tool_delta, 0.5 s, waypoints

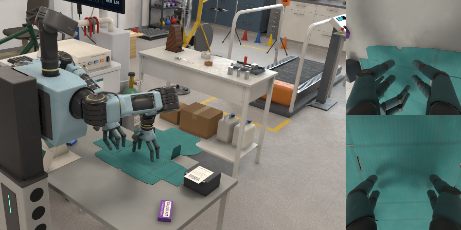R -68 936 1605, 0 100 0, -77 0 64, 105, tips 19 -60 131, 19 61 131, -19 61 131, -19 -61 131. L -202 879 1558, 33 90 -28, -69 43 58, 34, tips 19 26 131, 19 -25 131, -19 -25 131, -19 26 131. Base. Camera 968, 3 41 91, 100 -7 0

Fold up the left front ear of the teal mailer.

R496494517500500498500t500500500i500500500m500500500r500500500 L500603472500499498501t500499500i500500500m500500500r500500499 B500500500
